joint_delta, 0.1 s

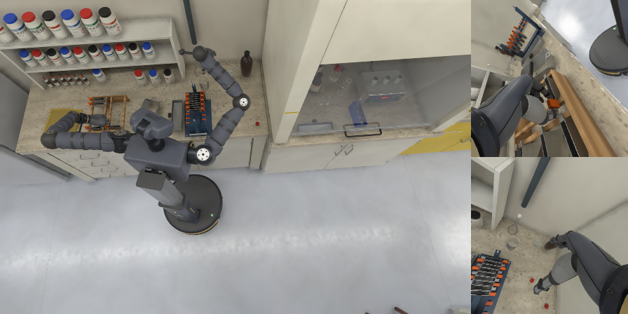R joints 107 28 -69 85 -109 98 -128, 599 -118 478, 0 0 -100, 100 0 0, 96, tips 15 -12 123, 21 106 124, 4 106 125, -13 107 122, -28 104 102. L joints 52 110 -92 95 151 -53 -131, 279 547 102, 23 6 -97, -25 97 0, 11, tips 15 -27 124, 15 -62 126, 6 -44 74, -10 -40 66, -22 -39 59. Torso joints 838. Base. Camera -382 -475 1690, 35 7 -93, 18 -98 -1

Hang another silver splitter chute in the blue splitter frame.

R500499500499500500500500 L500500499499501500499489t500497500i501505500m500500499r500500500l500500500
